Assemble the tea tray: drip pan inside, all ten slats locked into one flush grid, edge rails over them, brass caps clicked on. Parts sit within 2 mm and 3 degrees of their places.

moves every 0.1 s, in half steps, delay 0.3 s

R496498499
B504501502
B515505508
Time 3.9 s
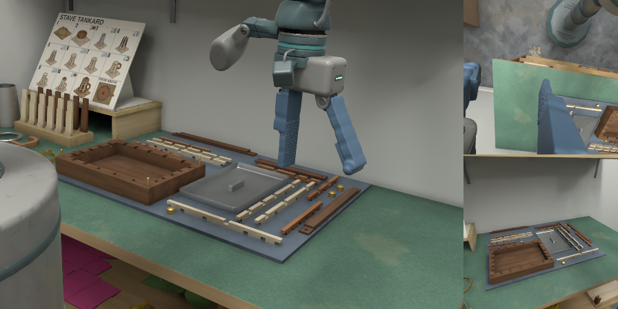C519 R525564419499600500425499566090e466427398

B530509516
B543513523
R502500508 B551516527
B553517528
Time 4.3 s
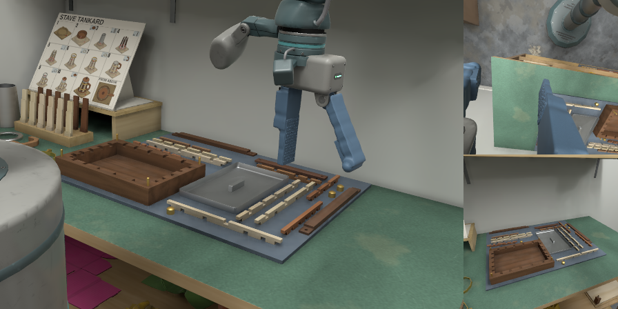C519 R525563424499600501424499565090e467427401

B549516526
B541513521
B529509515
B514504507
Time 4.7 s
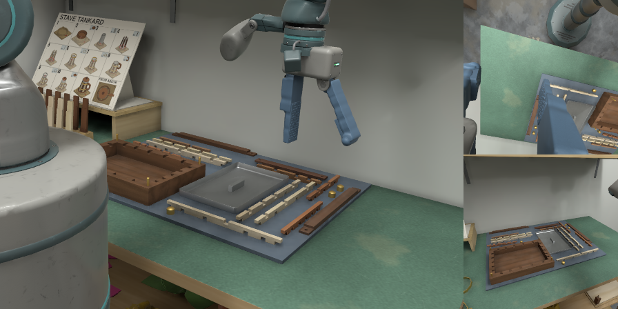C519 R530564454499600500419499558090e473427424

R496496495
hold
hold
hold
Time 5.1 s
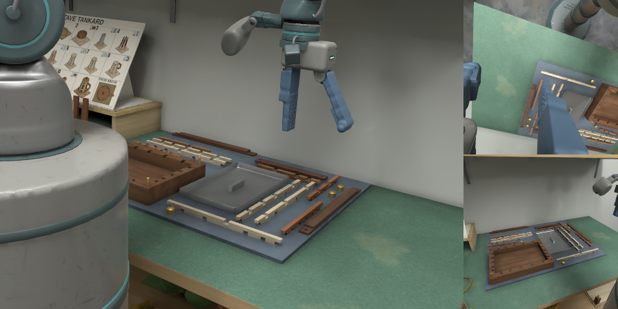C519 R531564468499600500417499555090e475427439

hold
hold
hold
hold
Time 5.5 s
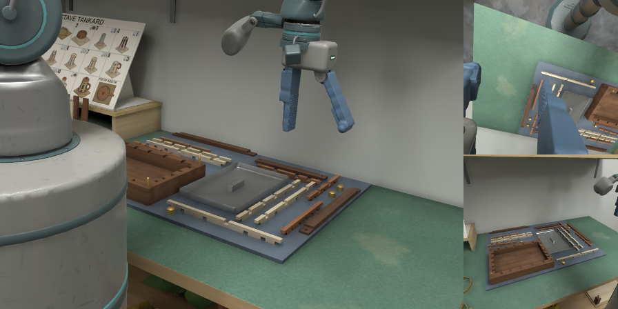C519 R531564467499600500417499556090e476427439

hold
R491482507
R484468517501500502460
R462464542503500503460
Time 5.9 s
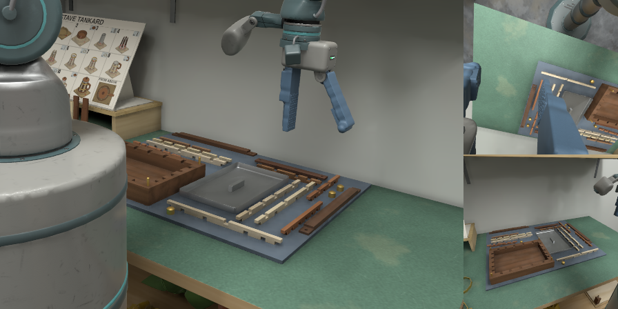C519 R531564467499600500417499556090e476427439

R442470567503500503460
R429466585504500505500
R423456593504500507460
R423448593507500509466
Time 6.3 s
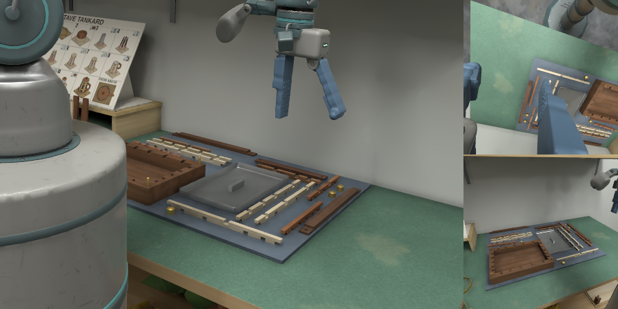C519 R526558473498600501417497556084e472425439

R422446591507500509500
R423444593507498509500
R423446593507498509500
R429450585506500507500
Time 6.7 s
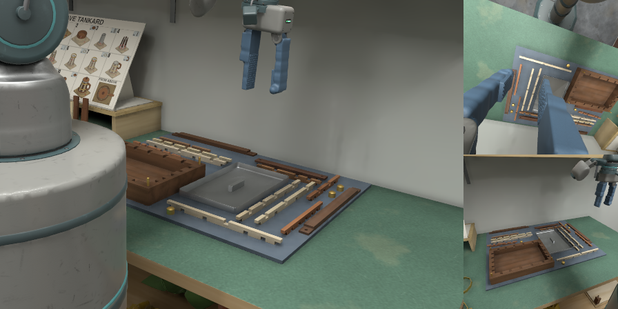C519 R511549492494600503417493556040e462422443

R438456574504500507500
R455470554504500505500
R471486536504500505500
R486494517
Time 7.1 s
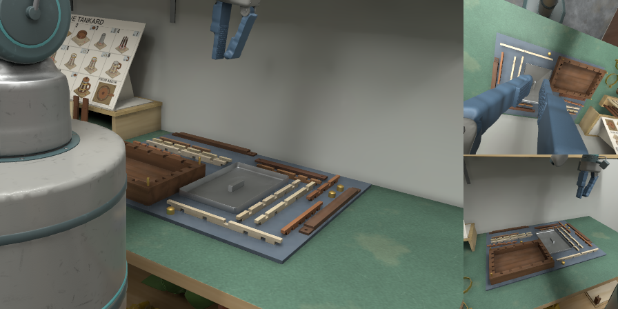C519 R496539511490599506417488555016e454420445

R495496504
hold
hold
R499498498
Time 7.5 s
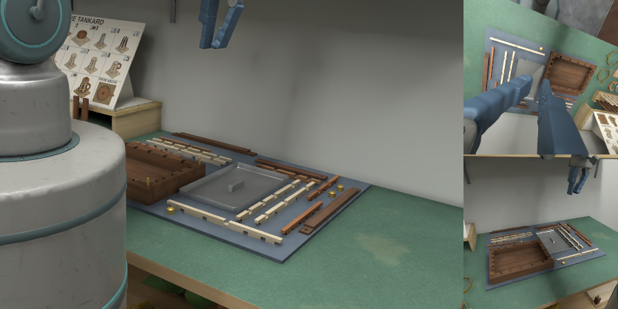C519 R491536518487599507418485555016e452421447

hold
hold
R499496496
hold
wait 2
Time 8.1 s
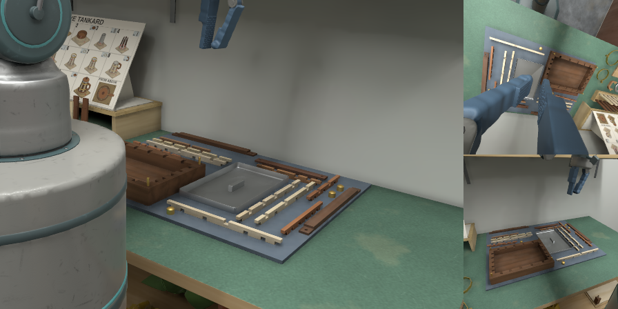C519 R491536518487599508418485555016e452421447

hold
R498502499
R498510499e501514504
R499518498e501524502
R499526498e501534502
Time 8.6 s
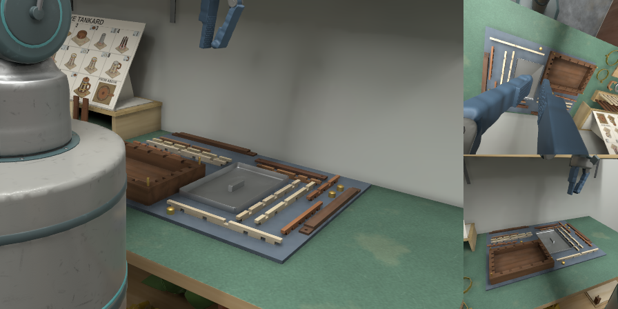C519 R491536518487599508418485555016e452421447

R499532498e501538502
R498542499e503544503
R498550499e504546507
R499550498e504546507
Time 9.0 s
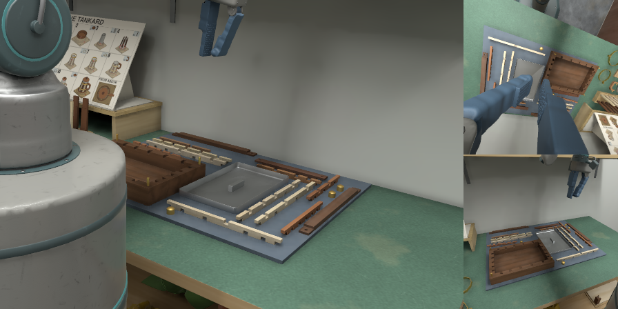C519 R491541518487599508418485555016e452425447

R499546498e504546505
R499542496e501544502
R497540497e501544502
R499540498e501544504
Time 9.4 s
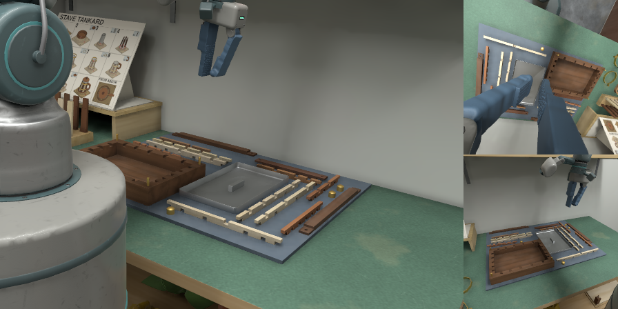C519 R491552518487599508418485555016e453434448

R499542498e503544503
R499540498e503544503
R498538499e501544502
R498538499e501544502
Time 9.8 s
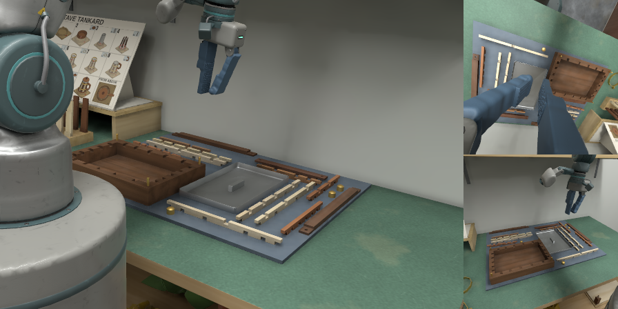C519 R491561518487599508418485555016e453443448

R499540498e501544502
R499542498e503544503
R499540498e503544503
R498538499e501544502
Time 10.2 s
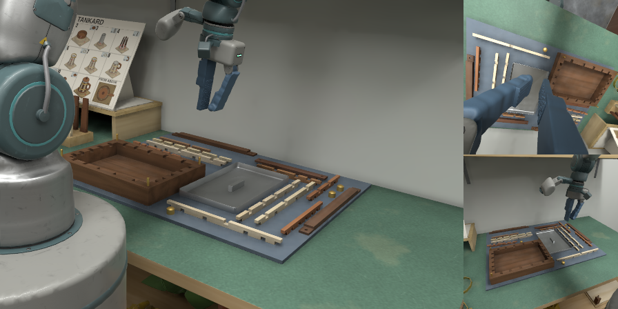C519 R490570518487599508418485555016e453452448

R499540498e501544502
R499542498e503544503
R499540498e503544503
R498540499e501544502
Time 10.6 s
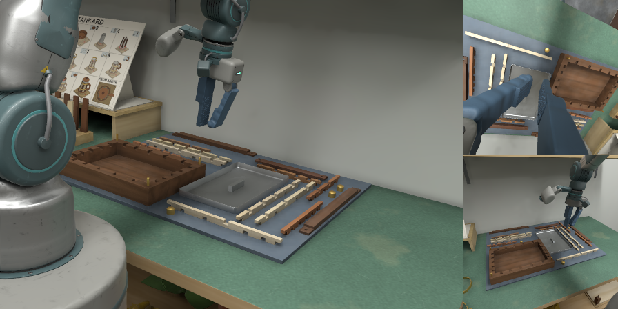C519 R490579518487599508418485555016e453461448

R498540499e501544502
R499540498e501544502
R499540498e503544503
R499538498e501544502
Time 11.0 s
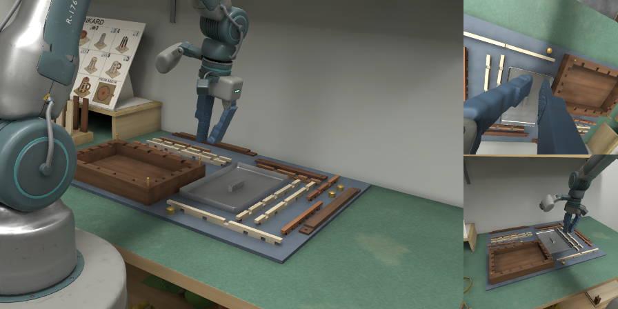C519 R490588518487599508418485555016e453470448

R498540499e501544502
R499542498e501544504
R499540498e501544504
R499538498e501544502
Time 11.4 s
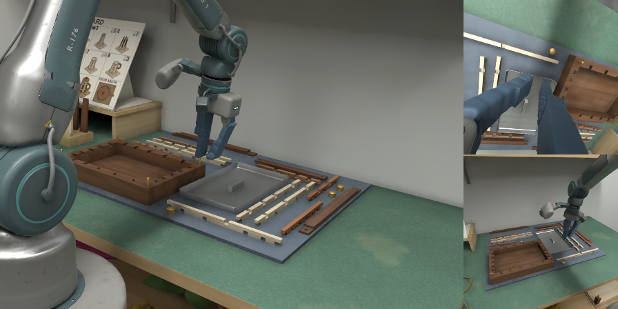C519 R491597518487599508418485555016e453479448

R498534499e500544500
R498526499e498540499
R499518498e500528500
R499510498e501516502
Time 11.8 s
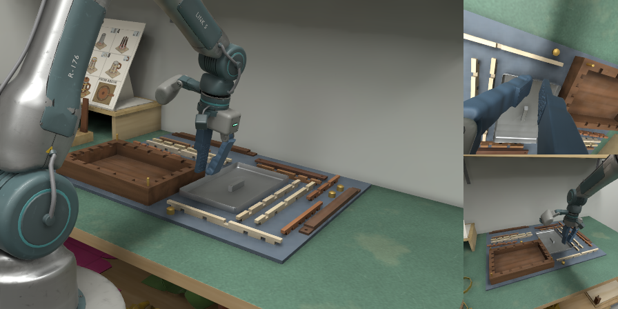C519 R491606518487599508418485555016e453488448

hold
hold
hold
R505490509
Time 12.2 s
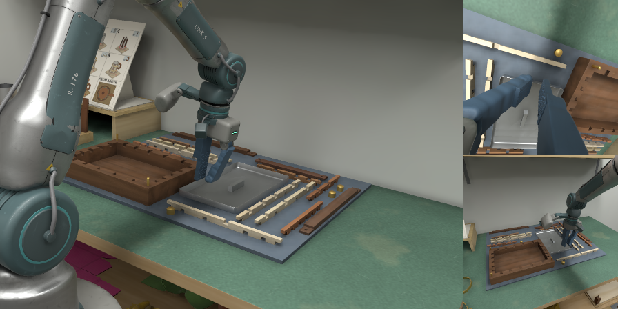C519 R491609518487599508418485555016e452494447

R515480523
R530482547
R546492572
R558500594
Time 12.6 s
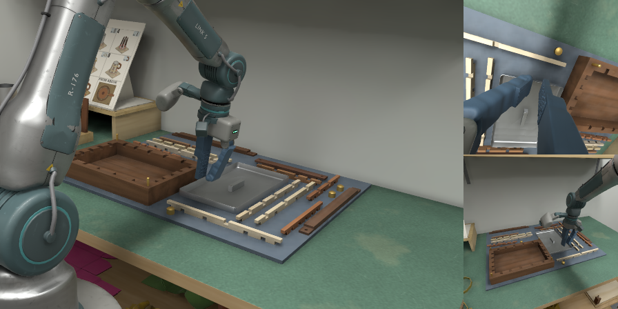C519 R491608519487599508418485555016e452494447

R562506601
R558520594
R549534577
R531542549
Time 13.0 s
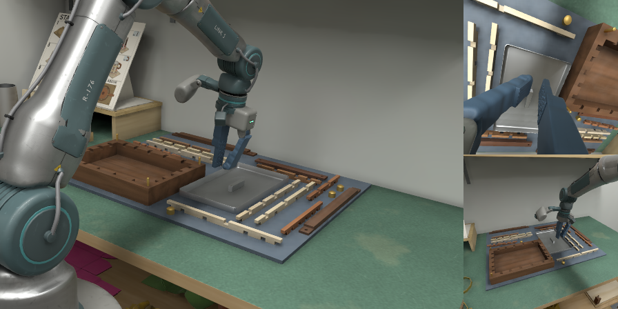C519 R502607536486599507418485555016e459501458

R513540523
R502524506503502497500
hold
hold
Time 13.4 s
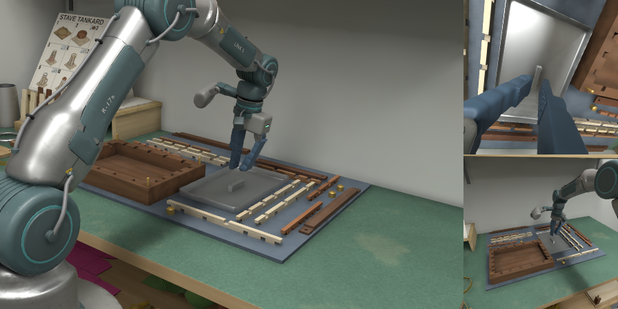C519 R511614550486599507418485555016e468514472

hold
R498508501
R496516501
R496524501
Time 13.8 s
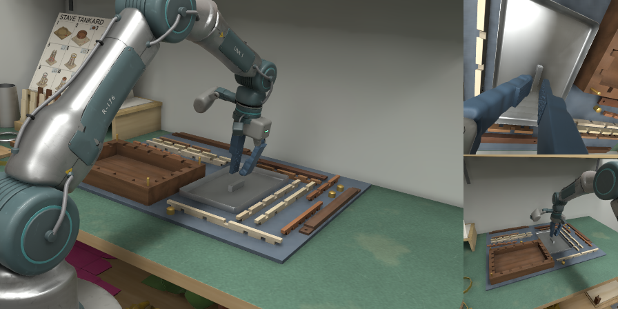C519 R511617550487599508418485555016e469515473

R496524501
R498522499
R498518499
R499516498
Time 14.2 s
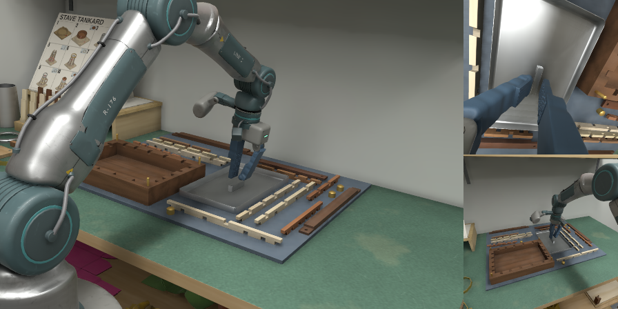C519 R511621551487599508418485555016e469516474

R499514498
R499508498
R499504498
hold
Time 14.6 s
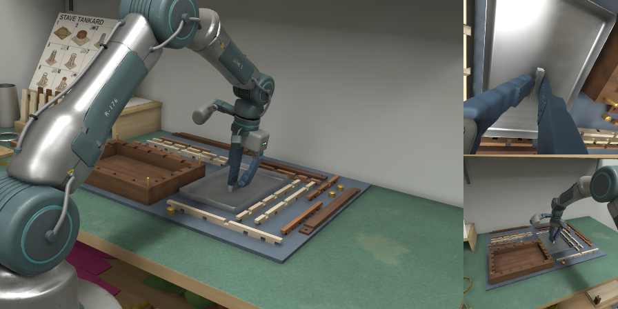C519 R510625551487599508418485555016e470517475

hold
R499498498500500500484
hold
hold
hold
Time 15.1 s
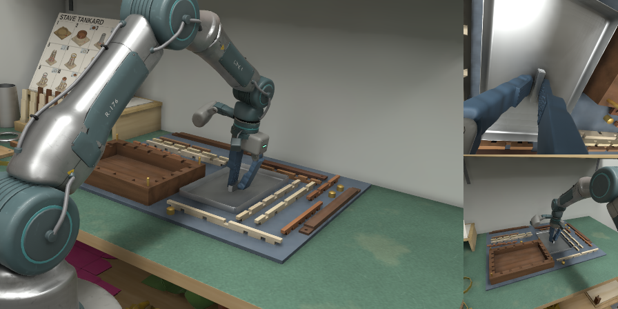C519 R510626551487599508418485555016e470518476

hold
hold
R499478498
R499454498
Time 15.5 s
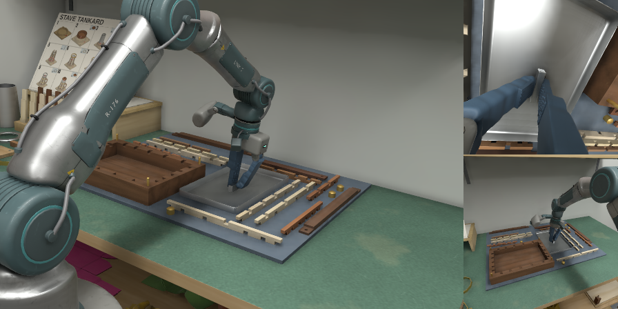C519 R510626551487599508418485555011e470518476

R498420499
R495402497500502500500
R478394502500514500500
R454406507500530500500
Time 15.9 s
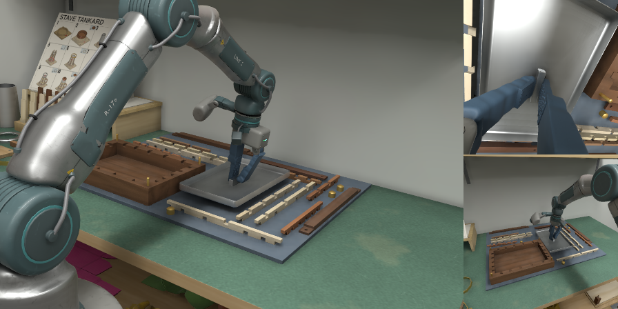C519 R510620551487599508418485555011e470516475

R424440511500548500500
R403476516500564500500
R393494518500570500500
R391496519502572499500
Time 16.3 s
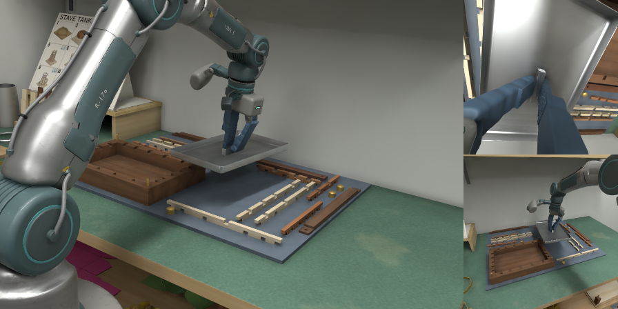C519 R504601552489599510428485567011e464509469

R392496516502572501500
R392496516502572501500
R394496516500572500500
R394496516500572500500
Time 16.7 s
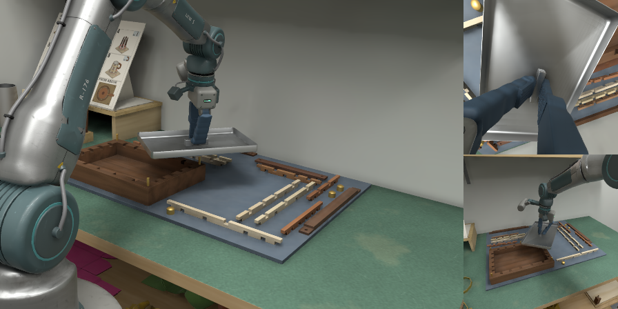C519 R482600556496599514471486595011e451502465

R394494516502570501500
R398500515502566501500
R420526511501552502500
R448554507498536501500
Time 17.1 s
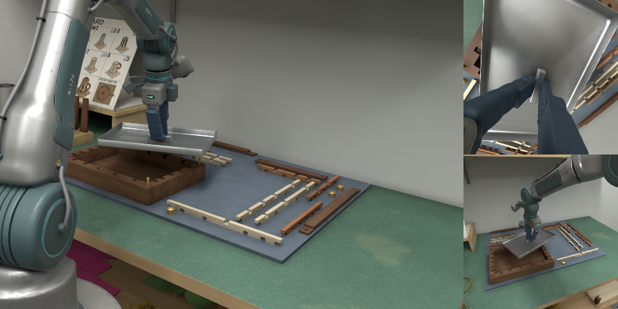C519 R459600560504599514523486596011e440500464

R478560502501518502500
R493548498
R501522496
hold
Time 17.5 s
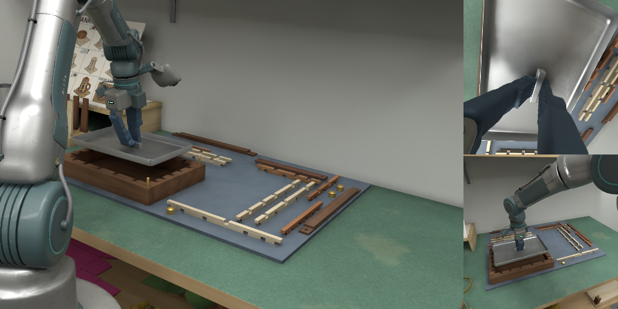C519 R444608562508599512554486583011e433502468

hold
hold
hold
R501496498
hold
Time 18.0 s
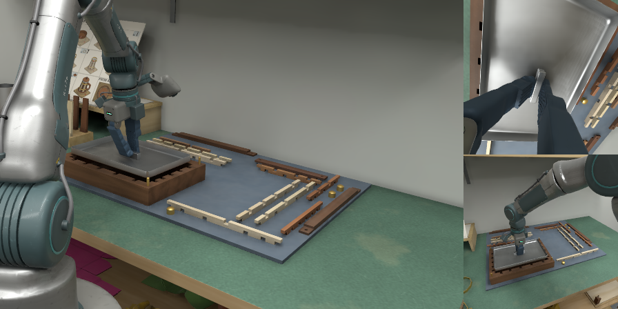C519 R444613562508599512555485582011e433503470

hold
R501498496
R500504494499500498500
R501514496
R501522498
R501526498
R501526496
R499524496
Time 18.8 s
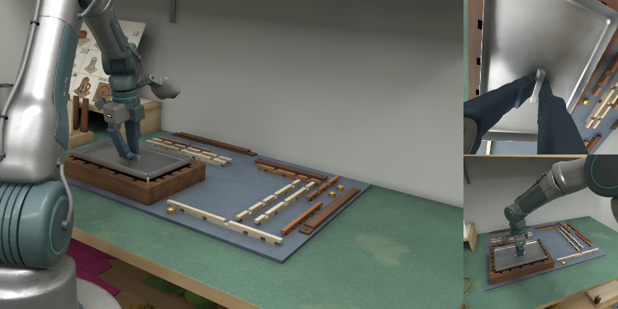C519 R444615562509599512555485582011e433504471

R499520496
R499514498
R501506498
R501502498
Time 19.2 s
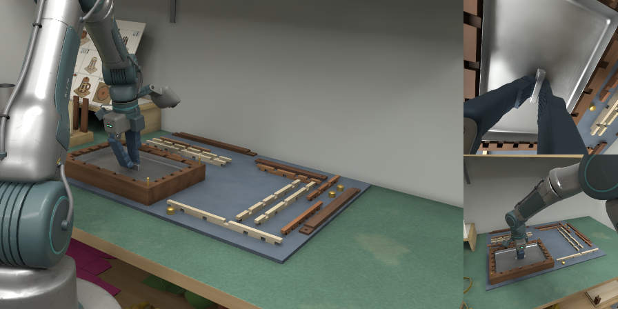C519 R445621562509599512555485582011e433505474

hold
hold
hold
R499496498
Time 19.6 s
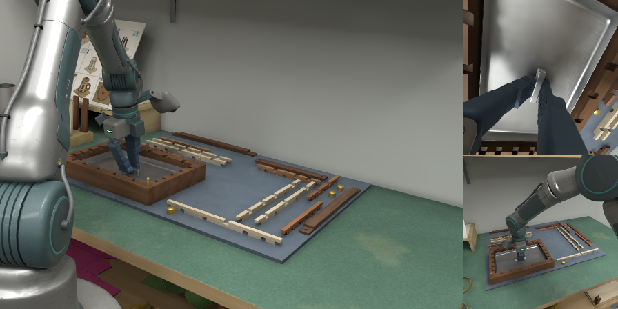C519 R445624562509599512555485582011e433506475

hold
hold
R499496496
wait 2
R501496498
hold
R501498498500500500510
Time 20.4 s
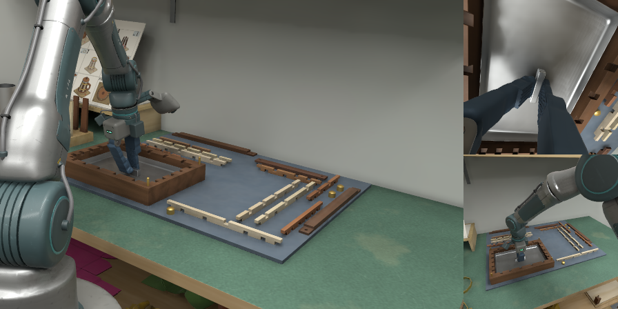C519 R444624562509599512555485582011e433506475

R501498498500500500505
hold
hold
hold
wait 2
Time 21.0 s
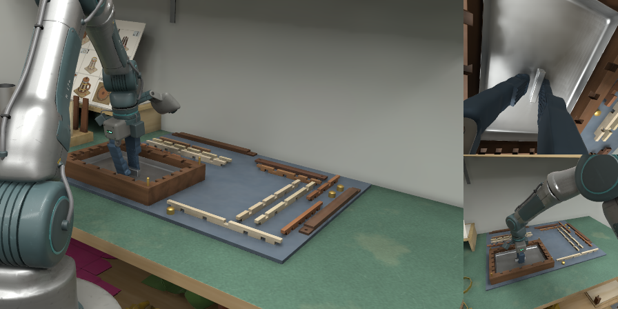C519 R444624562508599512555485582017e433506475

R500496500
R502496499
hold
R501498498
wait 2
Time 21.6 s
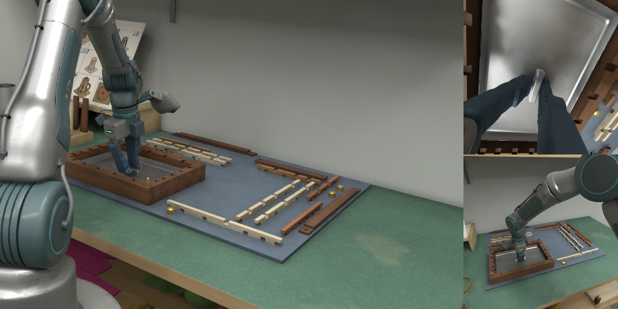C519 R444624562509599512555485582016e433507475

R501482498
R504466499
R516448504501492496500
R535442513504482491484
R564450525505468482500
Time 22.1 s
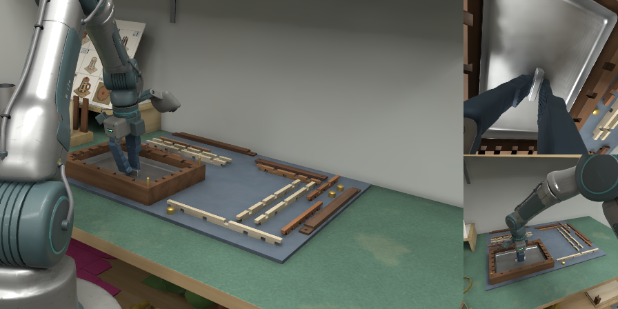C519 R445622562508599512555485582016e433506475

R587466535505456474500
R600482542504450470500
R604492543503448466500
R603496541500448465500
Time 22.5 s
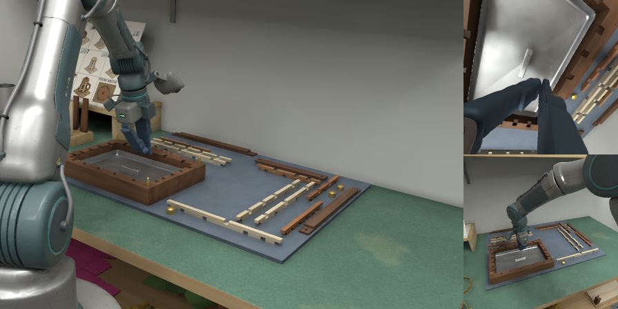C519 R454612566515597516538479590000e434504472

R601494542500448463500
R602494543500450463500
R602494543497452461500
R604496543495454460500
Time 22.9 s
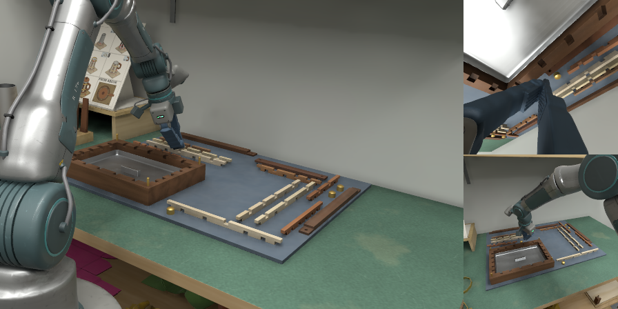C519 R476611576530592525496475597000e440507475

R600496542492456459500
R590502537493460460500
R575512530493468467500
R549520519496480478500
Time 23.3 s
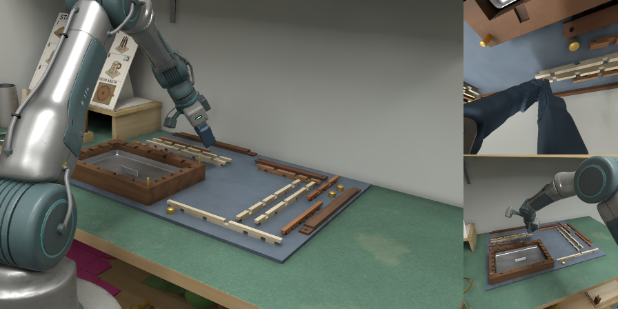C519 R497611585543583535457485589000e446512480

R526522511499490488500
R509514502
hold
hold
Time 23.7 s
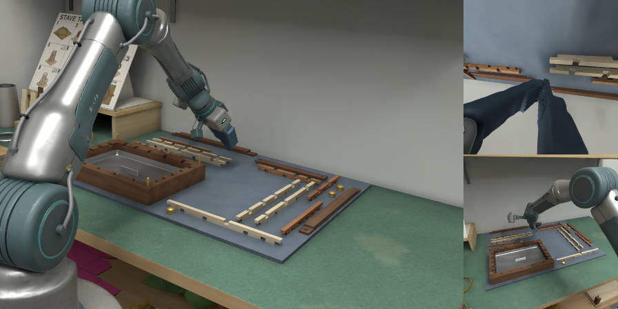C519 R511614591551576540438500579000e451518485

hold
R499500498
hold
R502502499
